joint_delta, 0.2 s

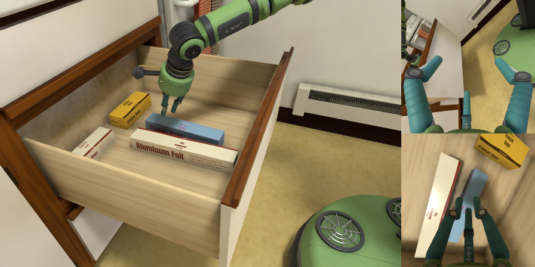R joints 26 46 -33 57 -146 60 -7, 488 -539 119, 19 -34 -92, 17 -91 37, 24. L joints 26 26 -47 63 -73 88 -133, 342 53 182, -48 -80 -36, -73 59 -34, 102. Torso joints 619. Camera 629 80 547, -28 -71 -64, -92 38 -3

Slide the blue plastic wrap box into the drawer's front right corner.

R499503500505501502502500 L500503499506502498504500 T475
